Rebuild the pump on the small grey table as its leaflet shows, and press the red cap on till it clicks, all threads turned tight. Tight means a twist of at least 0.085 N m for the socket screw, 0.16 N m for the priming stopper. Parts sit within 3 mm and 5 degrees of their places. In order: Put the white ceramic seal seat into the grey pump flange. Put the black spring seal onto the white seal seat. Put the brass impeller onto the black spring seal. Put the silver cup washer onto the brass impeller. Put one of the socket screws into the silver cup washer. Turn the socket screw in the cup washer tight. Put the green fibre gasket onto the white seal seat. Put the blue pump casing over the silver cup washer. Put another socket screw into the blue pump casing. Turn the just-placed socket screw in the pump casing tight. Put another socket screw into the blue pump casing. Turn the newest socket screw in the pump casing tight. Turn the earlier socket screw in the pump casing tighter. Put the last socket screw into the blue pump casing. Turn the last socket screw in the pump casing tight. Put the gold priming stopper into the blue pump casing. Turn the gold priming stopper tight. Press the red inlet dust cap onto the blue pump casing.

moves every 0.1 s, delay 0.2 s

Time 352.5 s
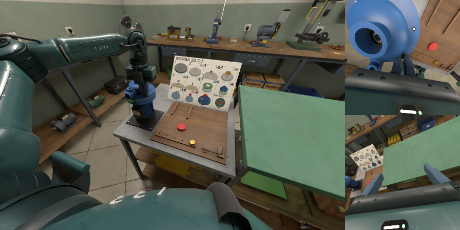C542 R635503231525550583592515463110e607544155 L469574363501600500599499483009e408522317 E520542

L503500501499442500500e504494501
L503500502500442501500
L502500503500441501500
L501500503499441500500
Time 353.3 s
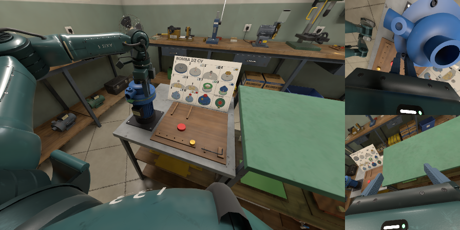C542 R634503231525550583592515463110e607544155 L471574364501600499516500599009e411520318 E520542

L498500497500560500500
L497500497500559499500
L497500498500559499500
L497500499501559500500
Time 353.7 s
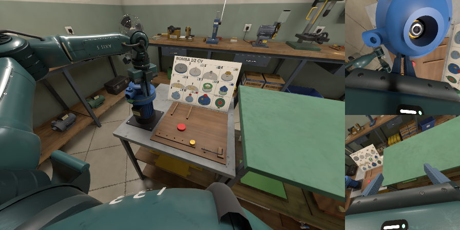C542 R634504231525550583592515463110e607544155 L470574363501600499586499551008e409521317 E520542

L497500500501551500510e498501499
L499500500500509500505
L502500500500465500500
L503500500500444500500
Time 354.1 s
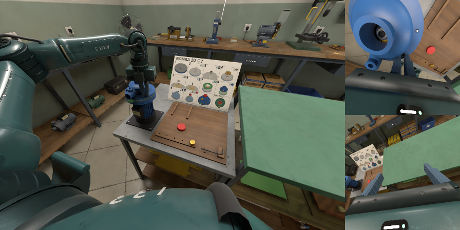C542 R634503231525550583592515463110e607544155 L469574363501600500600499495013e408522317 E520542

L503500501499441500500
L503500502499441500500e505493501
L503500503499441500500
L502500503500440500500
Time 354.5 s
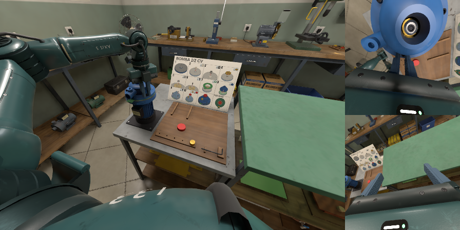C542 R634503231525550583592515463110e607544155 L470574363501600499576500565013e409522317 E520542

L501500503500449501487
L500500501500491500500
L499500498500535500500
L498500497500556500500e497502499
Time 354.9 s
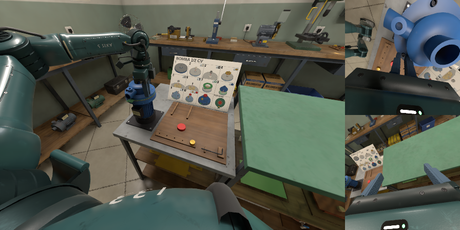C542 R634503231525550583592515463110e607544155 L471574364501600500517500599009e411519318 E520542

L498500497500559500500
L498500497500559500500
L497500498500556500500
L500500500500495500500
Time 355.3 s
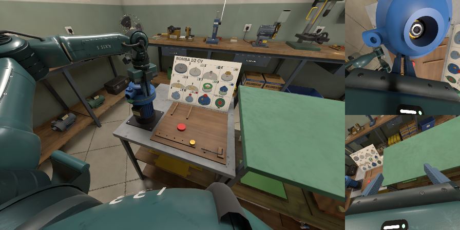C542 R635504231525550583592515463110e607544155 L470574363501600500580500560008e410521317 E520542

hold
hold
hold
hold
